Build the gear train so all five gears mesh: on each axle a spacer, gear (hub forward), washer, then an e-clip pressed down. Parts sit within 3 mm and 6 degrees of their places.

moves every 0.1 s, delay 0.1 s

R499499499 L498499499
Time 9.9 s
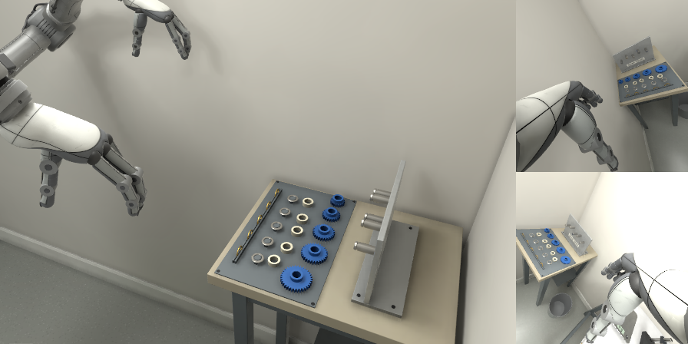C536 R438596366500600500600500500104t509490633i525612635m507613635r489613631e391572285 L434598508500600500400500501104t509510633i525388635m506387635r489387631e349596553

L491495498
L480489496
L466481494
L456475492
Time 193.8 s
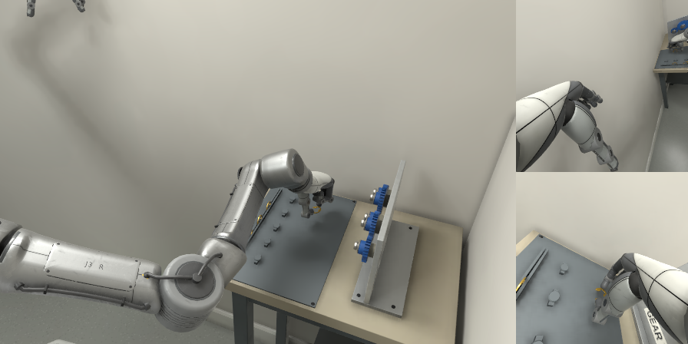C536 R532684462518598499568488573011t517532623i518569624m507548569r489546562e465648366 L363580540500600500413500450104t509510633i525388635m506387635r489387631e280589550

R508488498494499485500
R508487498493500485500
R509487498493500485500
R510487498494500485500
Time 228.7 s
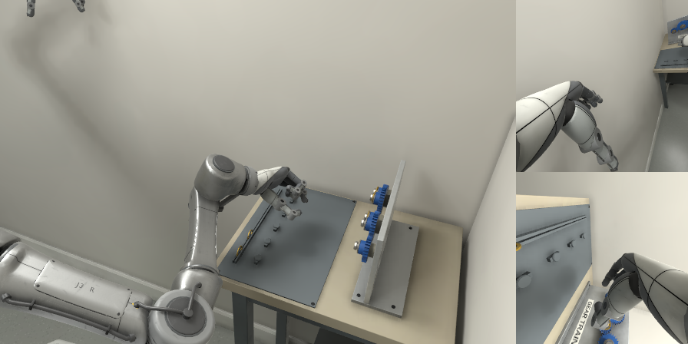C536 R518669445579554470537499593021t516525622i517577624m507547580r489544571e461655351 L363580540500600500413500450104t509510633i525388635m506387635r489387631e280589550

R448522498500501502500
R455521498501501502500e488520502
R462520498501500502500
R473518498500500502500
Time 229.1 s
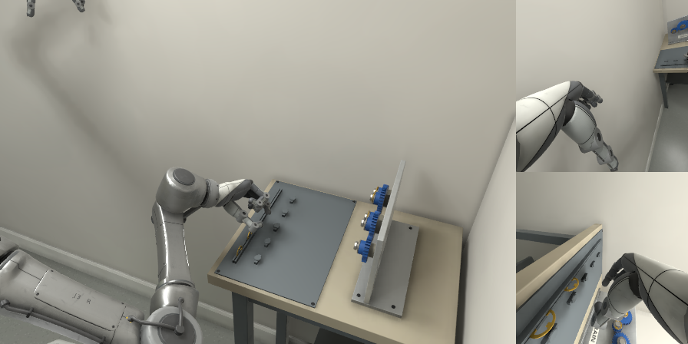C536 R497678444577556470537499593021t516525622i517577624m507547580r489544571e455665351 L363580540500600500413500450104t509510633i525388635m506387635r489387631e280589550

R482516498
R491509499
hold
hold
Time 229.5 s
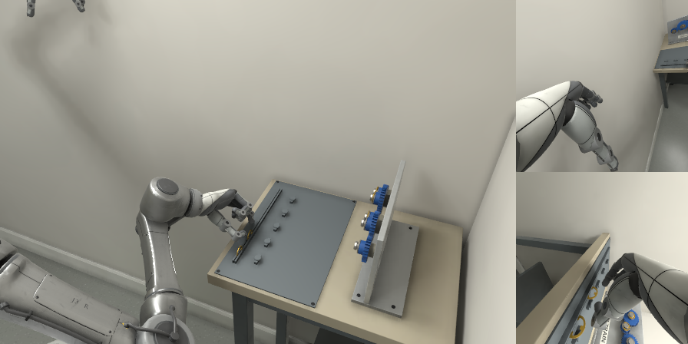C536 R488685444576557470537499593021t516525622i517577624m507547580r489544571e452670351 L363580540500600500413500450104t509510633i525388635m506387635r489387631e280589550

hold
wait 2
R501504498t500501500i500498499
R502508498t501505499i501495498m500500499r500500499
R501510498t500501500i500498500m500500501r500499500
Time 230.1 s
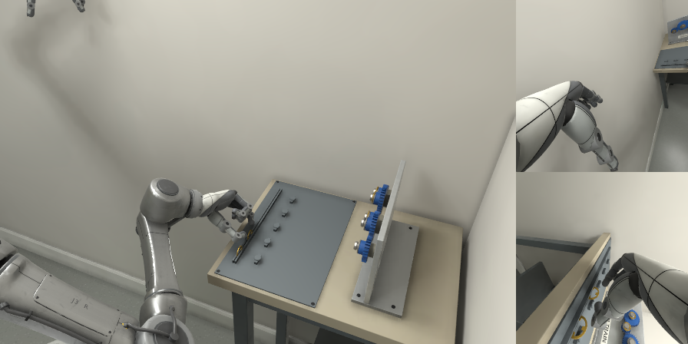C536 R489686444576557470537500593020t516526622i517576623m507547580r489544571e452670351 L363580540500600500413500450104t509510633i525388635m506387635r489387631e280589550

R500507499t500504499i500496499m500500499r500500499
Rt500499500i500501500m500500501r500500501
Ri500501500
hold
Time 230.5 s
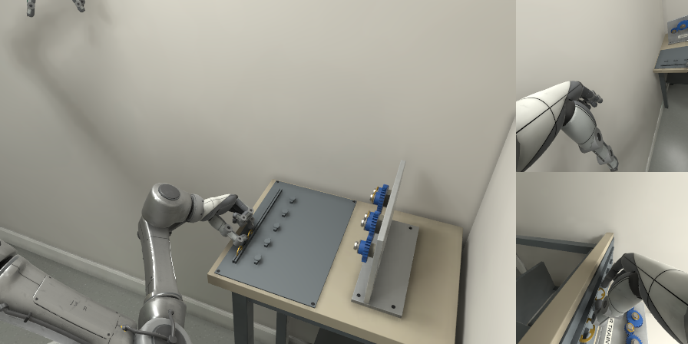C536 R489689444576557470537500593016t516528622i518573623m507547580r489543571e451671350 L363580540500600500413500450104t509510633i525388635m506387635r489387631e280589550

hold
R500500498500499501500t500501500i500499500
R500501498t501504500i501496500
Ri501495500
Rt501504500
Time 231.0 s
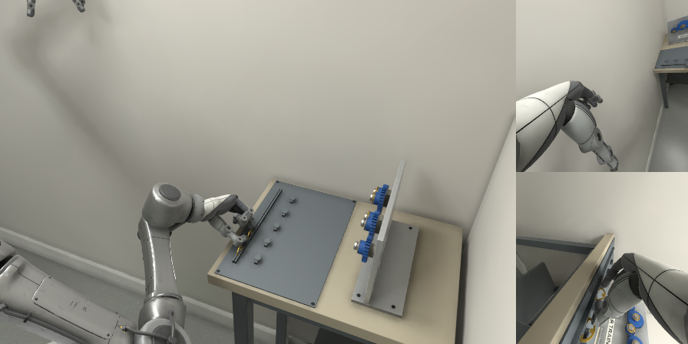C536 R489689444576558470536500593015t516529622i518573623m507547580r489543572e451671350 L363580540500600500413500450104t509510633i525388635m506387635r489387631e280589550

Rt501504500i500496500
Rt501504500i500496500
Rt499500500i499500500
Rt500504499i500496498m500500499r500500498
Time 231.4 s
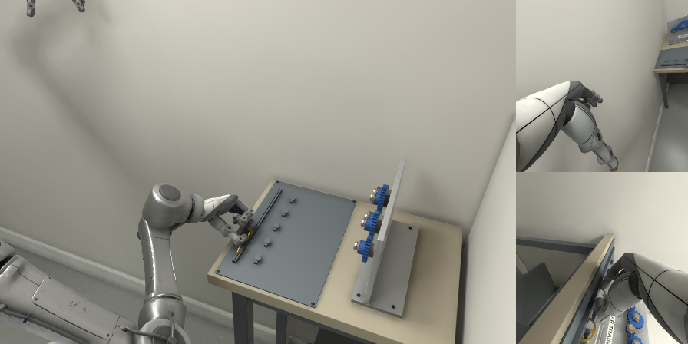C536 R489689444576558470536500593010t517532622i518569624m507547580r489543572e451671350 L363580540500600500413500450104t509510633i525388635m506387635r489387631e280589550

Rt500508497i501492496m500500496r500500497
Rt500507498i501493497r500500497
Rt500504499i501496498m500500497r500500497
Rt500504499m500500497r500500497
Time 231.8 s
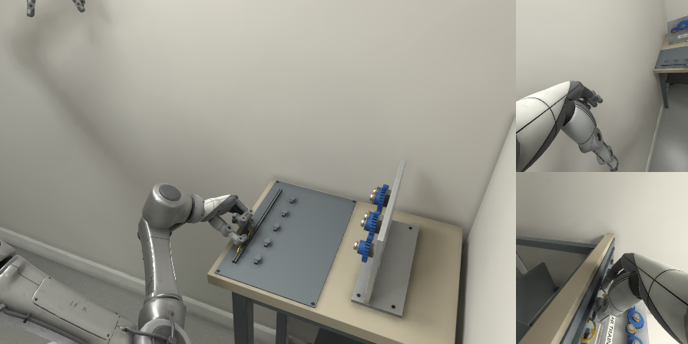C536 R489689444576558470536500593010t517532622i518569624m507547577r489543569e451671350 L363580540500600500413500450104t509510633i525388635m506387635r489387631e280589550

R499498499t500504499m500500497r500500497
R499497499t500504499m500500497r500500497
R499495499t500504499m500500497r500501497
R500494499
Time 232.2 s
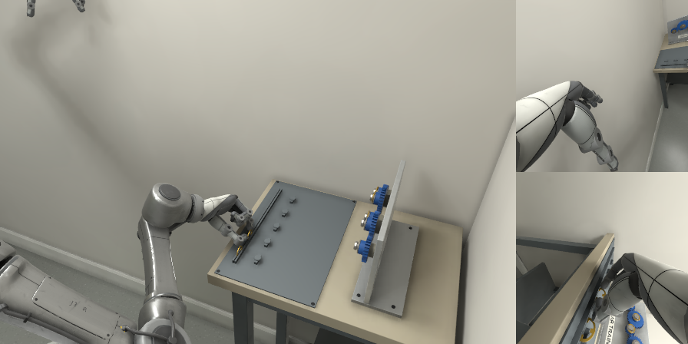C536 R489689444576558470536500593010t517532622i518569623m507547573r489543565e451671350 L363580540500600500413500450104t509510633i525388635m506387635r489387631e280589550

R500493499t500505499i500495499m500501497r500501498
R500492499
R500491498
R503490497
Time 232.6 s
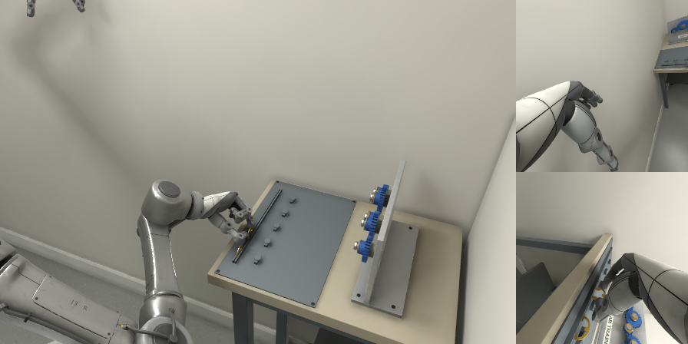C536 R489686444576558471536500593010t517533622i518569624m507548570r489545562e451670350 L363580540500600500413500450104t509510633i525388635m506387635r489387631e280589550

R506489496
R511487495500500499500
R515486494
R517487493500500499500
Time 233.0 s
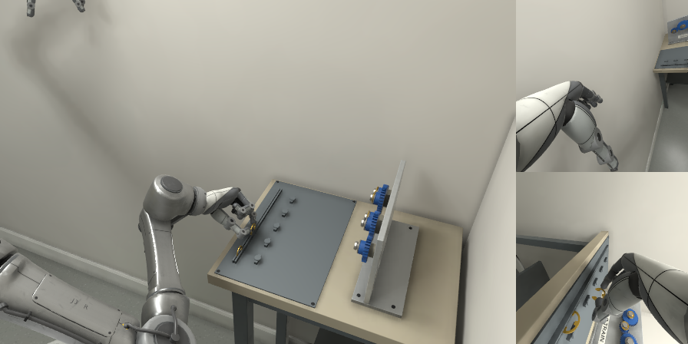C536 R491682443576558470536500593010t517533622i518569624m507548569r489545562e453668350 L363580540500600500413500450104t509510633i525388635m506387635r489387631e280589550

R517488492e507487493
R517488492500500499500e507487493
R518488492e506488494
R517488492500500499500e505489494
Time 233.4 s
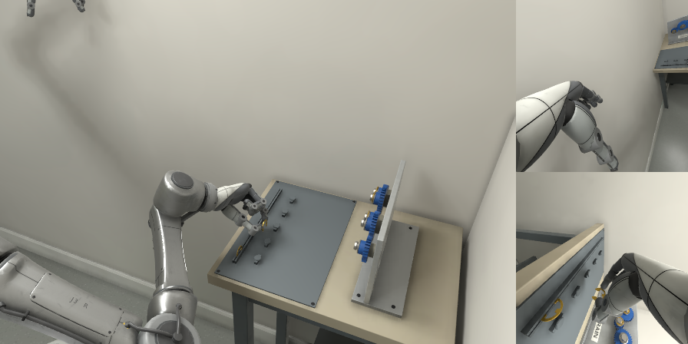C536 R499677440577557470536500593010t517533622i518569624m507548569r489545562e456663347 L363580540500600500413500450104t509510633i525388635m506387635r489387631e280589550

R517488493500500499500
R518488492
R518489492
R518489492500500499500t500504499i501495498r500501500
